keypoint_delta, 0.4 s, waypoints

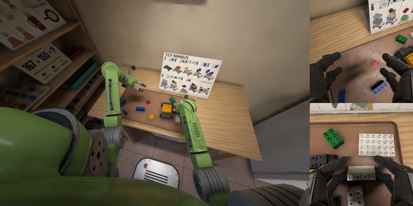R 196 672 405, 13 86 50, 97 0 -25, 55, tips 18 -36 147, 18 35 146, -18 38 147, -18 -39 147. L -120 531 518, 35 82 45, 79 0 -62, 88, tips 18 52 147, 18 -52 147, -18 -52 147, -18 51 147. Base. Head 15 56. Camera 704, 0 83 56, 100 0 0

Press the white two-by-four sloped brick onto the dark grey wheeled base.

R487461507494500500503500500t500501500m500498500r500504499 L500500500504500497497500503t500500500i500500500m500500500r500500500 B500500500
